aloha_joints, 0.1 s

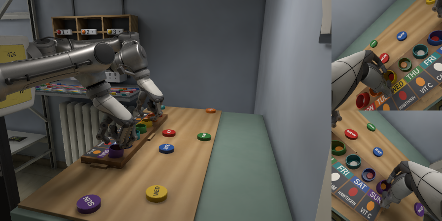R joints 75 46 -59 96 -112 86 -127, 603 -76 921, -25 -5 -97, 95 16 -26, 15, tips 16 30 122, 17 75 124, 7 47 74, -11 45 65. L joints 81 66 -81 125 69 -73 77, 591 184 921, -26 2 -97, -96 7 26, 14, tips 16 -30 122, 18 -74 124, 7 -48 75, -11 -45 66. Torso joints 642. Base. Camera 948 -630 1208, -31 91 -28, 95 32 0
[1.411, 1.146, -1.409, 2.181, 1.199, -1.266, 1.344, 0.14, 0.016, -0.030, 0.122, 0.018, -0.074, 0.124, 0.007, -0.048, 0.075, -0.011, -0.045, 0.066, 1.303, 0.800, -1.034, 1.682, -1.950, 1.493, -2.210, 0.14, 0.016, 0.030, 0.122, 0.017, 0.075, 0.124, 0.007, 0.047, 0.074, -0.011, 0.045, 0.065, 0.642, 0.000, 0.000, 0.000]

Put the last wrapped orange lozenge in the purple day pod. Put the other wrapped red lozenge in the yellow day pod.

[1.424, 1.162, -1.397, 2.185, 1.208, -1.267, 1.325, 0.18, 0.015, -0.026, 0.122, 0.017, -0.076, 0.124, 0.007, -0.048, 0.078, -0.011, -0.044, 0.068, 1.322, 0.800, -1.029, 1.683, -1.950, 1.500, -2.206, 0.18, 0.015, 0.027, 0.122, 0.016, 0.078, 0.125, 0.007, 0.047, 0.077, -0.011, 0.044, 0.068, 0.642, 0.000, 0.000, 0.000]
